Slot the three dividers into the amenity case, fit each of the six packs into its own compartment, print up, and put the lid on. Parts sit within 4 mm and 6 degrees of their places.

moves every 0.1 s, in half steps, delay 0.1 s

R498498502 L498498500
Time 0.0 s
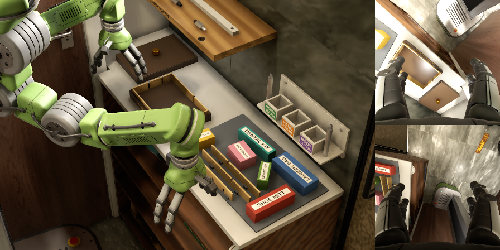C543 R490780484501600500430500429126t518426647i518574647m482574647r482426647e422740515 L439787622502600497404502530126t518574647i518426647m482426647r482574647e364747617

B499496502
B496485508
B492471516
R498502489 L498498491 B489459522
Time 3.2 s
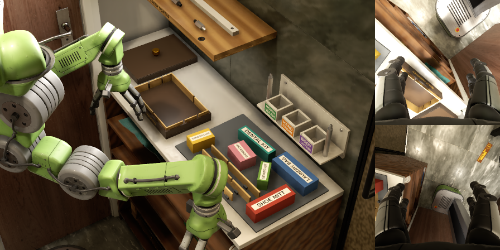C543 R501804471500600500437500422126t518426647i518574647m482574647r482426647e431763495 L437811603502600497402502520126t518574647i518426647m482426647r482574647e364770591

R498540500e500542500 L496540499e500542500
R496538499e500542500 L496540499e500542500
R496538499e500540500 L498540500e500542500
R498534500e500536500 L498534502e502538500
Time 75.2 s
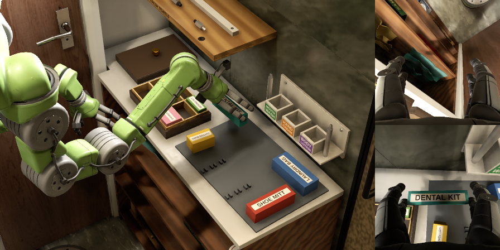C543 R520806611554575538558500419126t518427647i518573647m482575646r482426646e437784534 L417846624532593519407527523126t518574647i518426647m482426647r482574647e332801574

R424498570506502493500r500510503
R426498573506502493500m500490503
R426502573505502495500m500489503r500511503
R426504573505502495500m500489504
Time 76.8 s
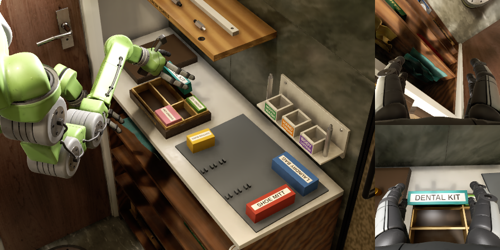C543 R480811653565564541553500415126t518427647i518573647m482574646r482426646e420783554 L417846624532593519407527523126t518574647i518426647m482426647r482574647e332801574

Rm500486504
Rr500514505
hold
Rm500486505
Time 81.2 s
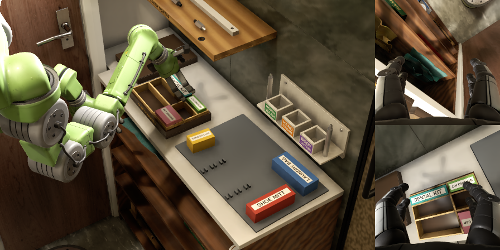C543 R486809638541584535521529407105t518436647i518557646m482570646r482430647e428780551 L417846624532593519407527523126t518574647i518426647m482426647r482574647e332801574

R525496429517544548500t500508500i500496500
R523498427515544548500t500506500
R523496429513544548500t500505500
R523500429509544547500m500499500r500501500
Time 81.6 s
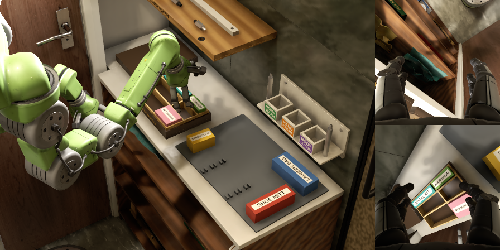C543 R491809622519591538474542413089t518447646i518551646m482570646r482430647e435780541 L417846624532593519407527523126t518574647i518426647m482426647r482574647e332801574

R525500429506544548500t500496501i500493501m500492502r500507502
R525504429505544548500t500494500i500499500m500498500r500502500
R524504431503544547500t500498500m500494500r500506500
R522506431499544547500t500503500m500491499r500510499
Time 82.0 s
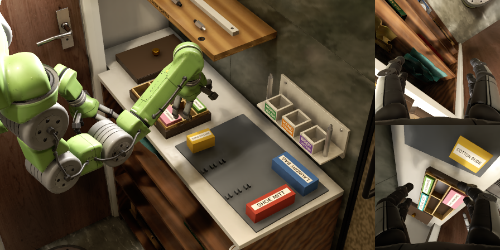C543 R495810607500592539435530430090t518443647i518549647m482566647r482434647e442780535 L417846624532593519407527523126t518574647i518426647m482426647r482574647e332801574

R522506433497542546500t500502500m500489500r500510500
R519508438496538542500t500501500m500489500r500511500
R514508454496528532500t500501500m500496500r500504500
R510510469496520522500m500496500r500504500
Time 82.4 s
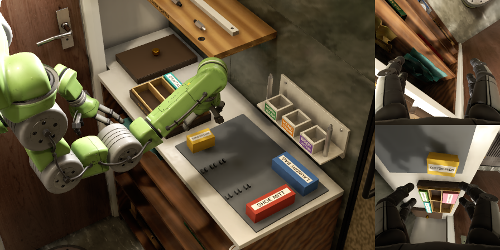C543 R499811595483590540413506451088t518446647i518550646m482553647r482446647e448778530 L417846624532593519407527523126t518574647i518426647m482426647r482574647e332801574

R504510482498510512500t500502500m500497500r500503500
R499510494m500501500r500499500
Rt500503500i500494500m500495500r500505500
Rt500501500i500501500m500499500r500501500
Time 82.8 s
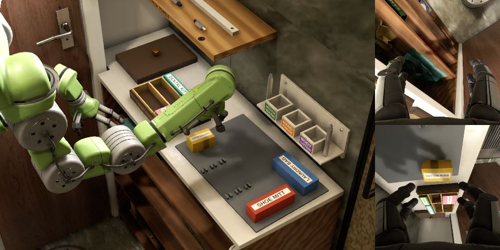C543 R499813593480590540411500455085t518448647i518549646m482552647r482448647e449779529 L417846624532593519407527523126t518574647i518426647m482426647r482574647e332801574

Rt500502500i500497500m500496500r500504500
Rt500501500i500503500m500501500r500500499
hold
Rr500499500
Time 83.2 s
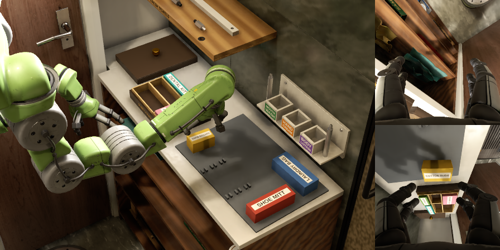C543 R499813593480590540411501455084t518450647i518549647m482550647r482450646e449779529 L417846624532593519407527523126t518574647i518426647m482426647r482574647e332801574

hold
R498500500
hold
hold
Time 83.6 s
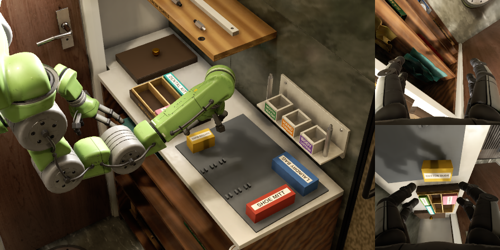C543 R499813593480590540411501454085t518450647i518550646m482551647r482450647e449779529 L417846624532593519407527523126t518574647i518426647m482426647r482574647e332801574

hold
R498506502
R495514505
R492524509
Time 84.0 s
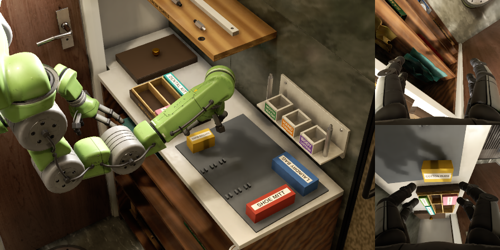C543 R499815594480590540411501454085t518450647i518550646m482551647r482450647e448779529 L417846624532593519407527523126t518574647i518426647m482426647r482574647e332801574

R492532509
R494536507500502500500
R497536504
R498530500500500500500
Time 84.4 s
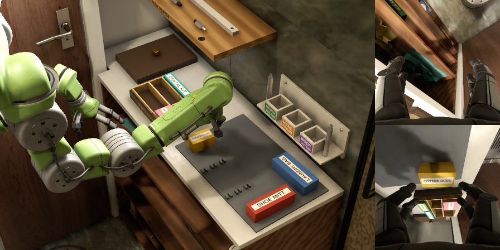C543 R498821595480590540411500455085t518450647i518550646m482551647r482450647e447782530 L417846624532593519407527523126t518574647i518426647m482426647r482574647e332801574

R498520500
R498510500
hold
R498498498
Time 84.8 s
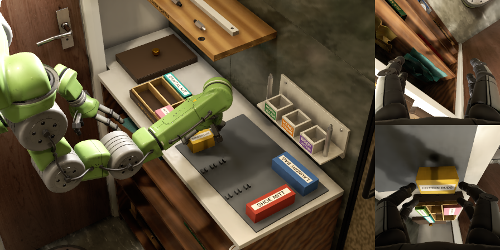C543 R498826596480590540411500455085t518450647i518550646m482551647r482450647e447784530 L417846624532593519407527523126t518574647i518426647m482426647r482574647e332801574

Rt500503500i500497500m500498500r500503500
Rt500505500i500495500m500496500r500505500
Rt500505500i500495500
Ri500495500m500496500r500505500
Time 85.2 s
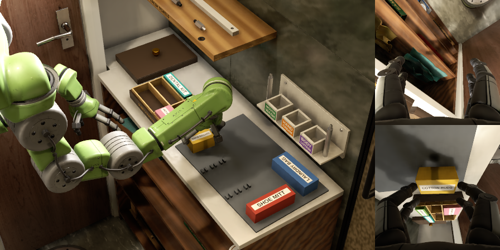C543 R498825595480590540411500455078t518453647i518547646m482548647r482453647e447784529 L417846624532593519407527523126t518574647i518426647m482426647r482574647e332801574

Ri500496500m500496500r500505500
Rt500501500m500496500
Rt500502500m500496500
Rt500501500i500496500r500503500
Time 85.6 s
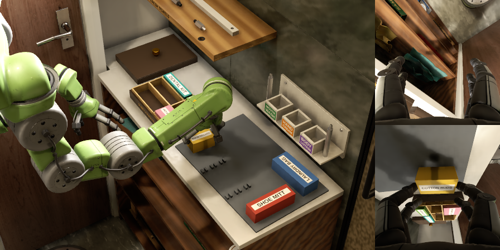C543 R498825595480590540411500455073t518455647i518544646m482543647r482458647e447784529 L417846624532593519407527523126t518574647i518426647m482426647r482574647e332801574

Rt500505499i500490499m500492499r500508499
Rt500509500i500485499m500488499r500513499
R498498500m500489499r500512499
R498492500t500511499i500485499m500491499r500510499
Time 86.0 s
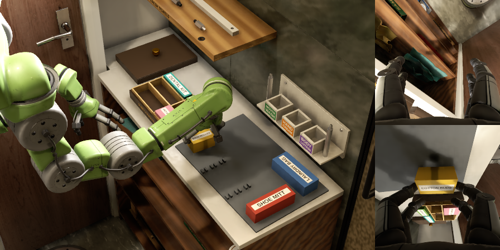C543 R498825595480590540411500455070t518455647i518541646m482535646r482467646e447784529 L417846624532593519407527523126t518574647i518426647m482426647r482574647e332801574

R498486500t500509499i500489499m500498500r500502500
R500484498t500507499i500491499m500503500r500497500
R498486498t500505500i500493500m500506501r500494501
Rt500504500i500494500m500506501r500494501
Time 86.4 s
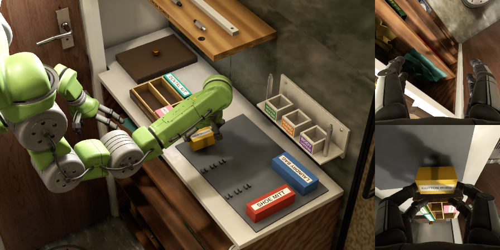C543 R498823596480590540411500455070t518456647i518542647m482532646r482470646e447783530 L417846624532593519407527523126t518574647i518426647m482426647r482574647e332801574

R498496500m500505501r500495501
Rt500503500i500494500
Ri500495500m500503500r500497500
hold
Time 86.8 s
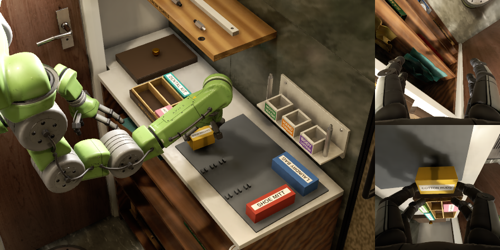C543 R498822596480590540411500455071t518456647i518542647m482537647r482465647e447783530 L417846624532593519407527523126t518574647i518426647m482426647r482574647e332801574

R498490498t500503500
R498478500500502500500i500495500r500499500
R497456504500508500500m500501500
R494438511500516500500
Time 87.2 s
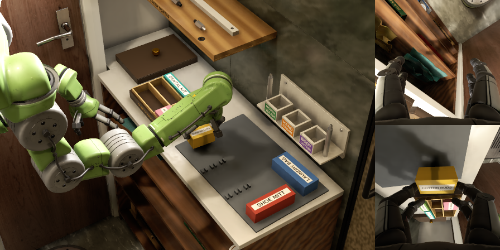C543 R498820596481590540410500456071t518456647i518543647m482539647r482463647e447782530 L417846624532593519407527523126t518574647i518426647m482426647r482574647e332801574

R489444524500532498500r500499500
R485460536502548498500
R481478545505562497500m500499500r500501500
R479488551505572497500t500504500i500494500
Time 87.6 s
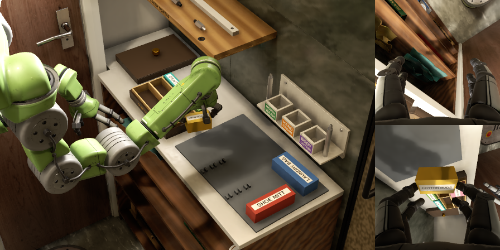C543 R496809603497589545401502488071t518456647i518543647m482539647r482463647e442784531 L417846624532593519407527523126t518574647i518426647m482426647r482574647e332801574

R477496552505576497500i500493500m500498500r500502500
R479496553507576497500
R477500551508576500500i500494499m500499500
R477502551508576500500i500495499m500501500r500499500
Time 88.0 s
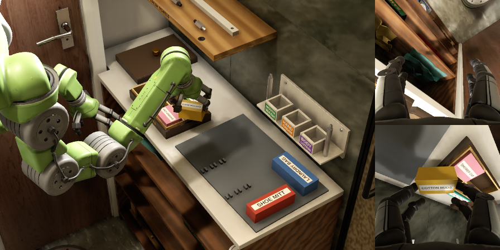C543 R493808613520588544407504536071t518455647i518542647m482538647r482464647e436788534 L417846624532593519407527523126t518574647i518426647m482426647r482574647e332801574

R478502547509574498500t500503500
R481504543509568498500
R483506533508554500500
R487508524506538501500i500496500m500501500r500499500
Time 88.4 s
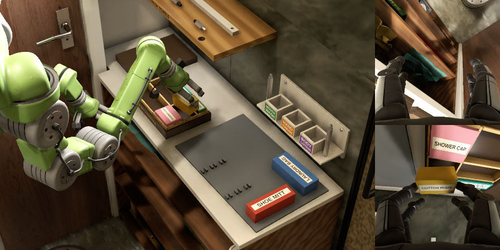C543 R490809623541585533436501577071t518455647i518542647m482539647r482464647e429789541 L417846624532593519407527523126t518574647i518426647m482426647r482574647e332801574

R494508511504520501500
R498510502502508500500
Ri500495500
R498502498t500504500i500494500m500499500r500501500
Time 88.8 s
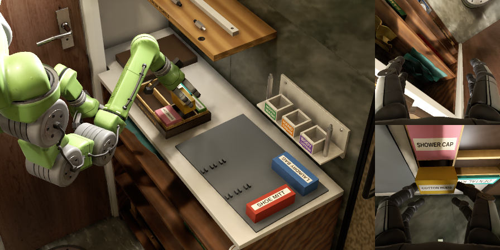C543 R489812625545585529447499585071t518455647i518543647m482539647r482463647e428789544 L417846624532593519407527523126t518574647i518426647m482426647r482574647e332801574

R498500498t500505500i500493500m500498500r500502500
hold
Rt500504500
Ri500494500m500500499r500499500
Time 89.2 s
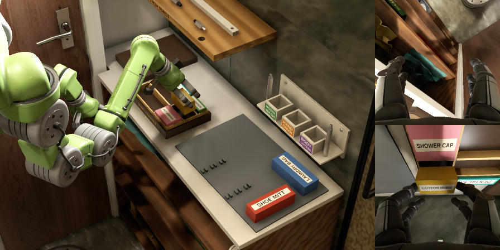C543 R489812625545585529447499585071t518456647i518543647m482538647r482464647e428789544 L417846624532593519407527523126t518574647i518426647m482426647r482574647e332801574

Rt500503500m500501500
Ri500495500
R498500498500502498500m500502500
R498504498r500499500
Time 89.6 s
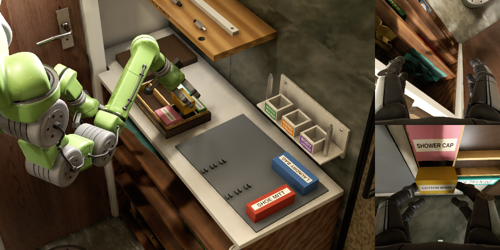C543 R489812625545584529447499585071t518456647i518543647m482539647r482464647e428789544 L417846624532593519407527523126t518574647i518426647m482426647r482574647e332801574

R499508496501502496500
R499510496
R498512498t500504500i500493499m500498500r500502500
R498512498t500505500i500492499m500497500r500503500
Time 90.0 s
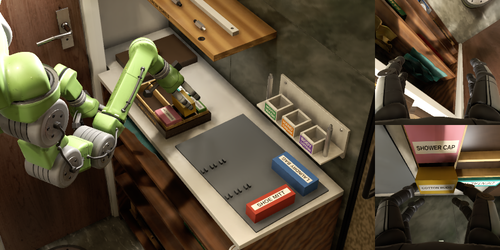C543 R489814625547584528448500585071t518456647i518543647m482539646r482463646e427790543 L417846624532593519407527523126t518574647i518426647m482426647r482574647e332801574

R496512497m500496500
R497510495i500493500m500498500r500501500
R498510498497500504500t500504500i500494500m500501500r500499500
R504512501494500511500i500495500
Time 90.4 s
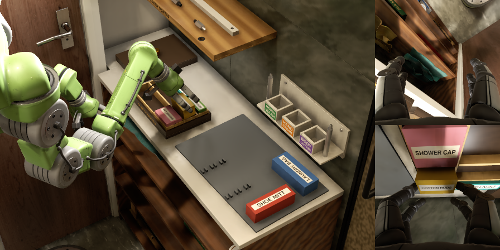C543 R488817625546584528448500585071t518456647i518542647m482536646r482465647e427791543 L417846624532593519407527523126t518574647i518426647m482426647r482574647e332801574

R507516504491500514500m500502500r500498500
R507518504491500513500t500503500i500495500m500502500
R504520501494500507500
R500518498r500499500
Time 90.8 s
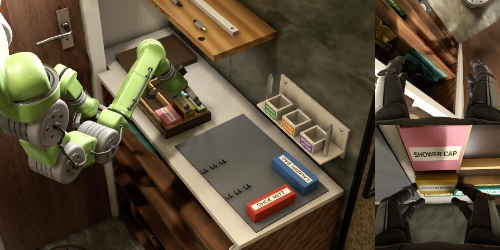C543 R489821625539589523448501585071t518455647i518543647m482538646r482464647e430788546 L417846624532593519407527523126t518574647i518426647m482426647r482574647e332801574

R498512498i500495500r500499500
hold
R498500498t500504499i500494499m500499500r500501500
Rt500505499i500493499m500498500r500502500
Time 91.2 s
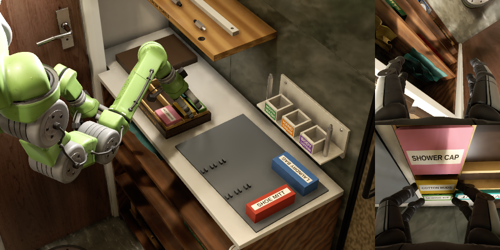C543 R489823625539589523448501585071t518455647i518543647m482539646r482463646e430789546 L417846624532593519407527523126t518574647i518426647m482426647r482574647e332801574

hold
Rt500502500i500496500m500499500r500501500
R498496498t500500501i500500501m500501500r500499500
Rt500499500i500501500m500502500r500497500
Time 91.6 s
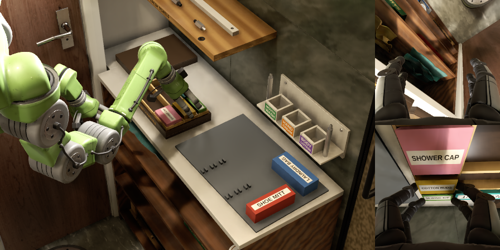C543 R489823625539589523448501585072t518455647i518543647m482537646r482465647e430789546 L417846624532593519407527523126t518574647i518426647m482426647r482574647e332801574

Rt500498500i500502500m500504500r500496500
R500496498t500498500i500502500m500504500r500496500
R500492498t500497500i500503500m500504500r500496500
R500486498t500492500i500508500m500512500r500487500
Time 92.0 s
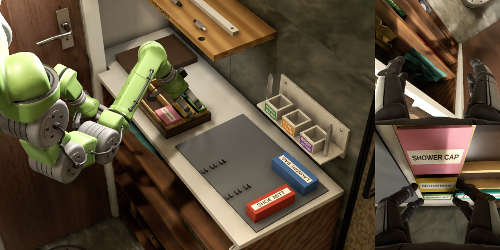C543 R490822625539589523448501585076t518453647i518545647m482541646r482461647e430789546 L417846624532593519407527523126t518574647i518426647m482426647r482574647e332801574

R498482498t500494500i500507500
R501468494498498500500t500498500i500503500m500506500r500492500
R507452485496496499500t500496500i500506500m500507500r500492500
R519448469490490500500t500490500i500510500m500511500r500488500
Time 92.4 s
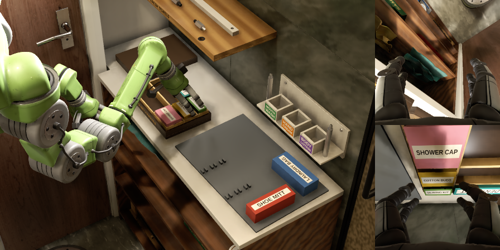C543 R490817625539589522447502585088t518447647i518551647m482551647r482450647e430787547 L417846624532593519407527523126t518574647i518426647m482426647r482574647e332801574

R531462449482480498500t500486500i500516500m500516500r500484500
R543476431474472497500t500483500i500517500m500518500r500482500
R549486418470468498500t500484497i500518497m500518497r500482497
R552490413468466498500t500486495i500515495m500515495r500485495
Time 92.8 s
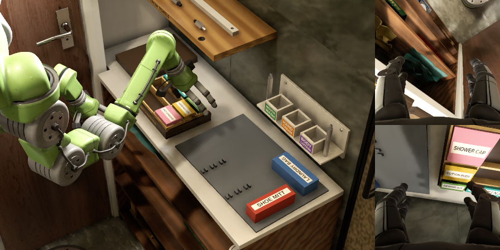C543 R498810611536592514432516572126t518427646i518572647m482573646r482427646e435783544 L417846624532593519407527523126t518574647i518426647m482426647r482574647e332801574

R554490413467464499500m500509496
R555492411467464499500
R555492411467464501500
R553494411467462503500
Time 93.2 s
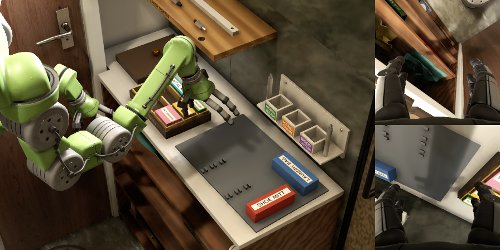C543 R508809594534594504418528550126t518418642i518581643m482581643r482419642e439780540 L417846624532593519407527523126t518574647i518426647m482426647r482574647e332801574

R554494413469462504500
R554498413469464504500
R555500411468464506500
R552500413470462508500
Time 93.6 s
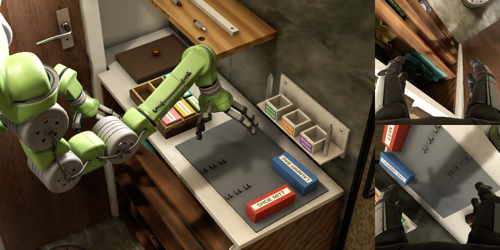C543 R520808575531595491407532519126t518418642i518582642m482581642r482418642e444776535 L417846624532593519407527523126t518574647i518426647m482426647r482574647e332801574

R554500413470462508500
R554502413469464510500
R552506413469464510500
R553506411471464512500
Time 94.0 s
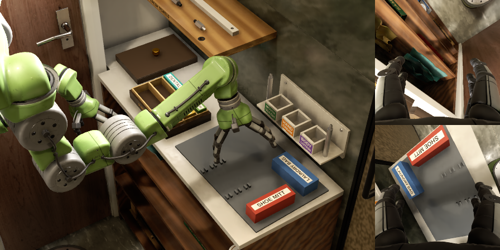C543 R532809554528593477405524483126t518418642i518582642m482581642r482418642e451771530 L417846624532593519407527523126t518574647i518426647m482426647r482574647e332801574

R553506411471464514500
R552506417472466515500
R549508422475466513500
R540508435480472510500
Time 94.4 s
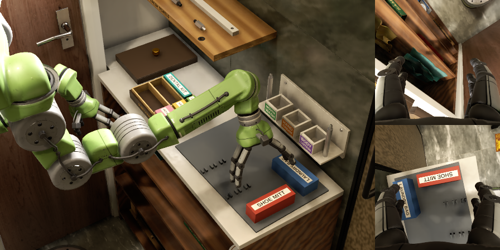C543 R542811538524591467409509459126t518418642i518582642m482581642r482418642e457767527 L417846624532593519407527523126t518574647i518426647m482426647r482574647e332801574

R526510454484482507500
R513510474491490504500
R504508489
R500504498
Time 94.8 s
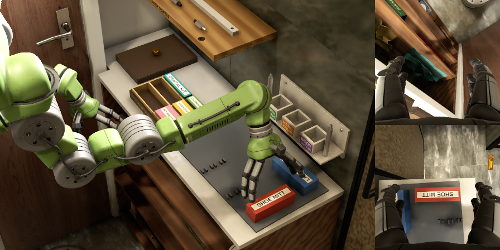C543 R547813529523589461415499447126t518418642i518582642m482581642r482418642e461766525 L417846624532593519407527523126t518574647i518426647m482426647r482574647e332801574

hold
hold
hold
hold
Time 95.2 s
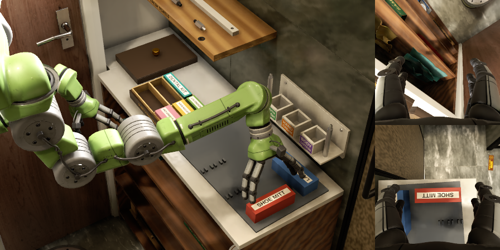C543 R547814529524589461415500447126t518418642i518582642m482581642r482418642e461766525 L417846624532593519407527523126t518574647i518426647m482426647r482574647e332801574

R498506498
R501514494
R502526490
R504534489
